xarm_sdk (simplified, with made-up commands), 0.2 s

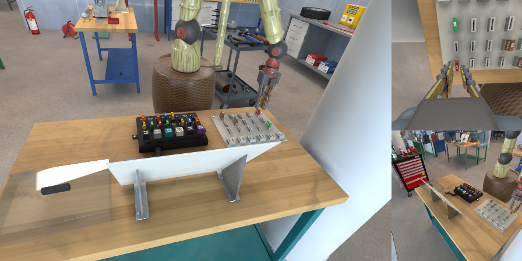R 289 366 63, 1 0 -100, 13 -99 0, 20. Camera 1174 -133 606, -77 16 -61, 13 99 9
arm.set_servo_cartesian([289.3, 365.9, 63.3, -179.9, -0.3, 7.5])
arm.set_gripper_position(128)

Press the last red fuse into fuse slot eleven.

arm.set_servo_cartesian([289.8, 365.4, 52.7, -179.9, -0.3, 7.5])
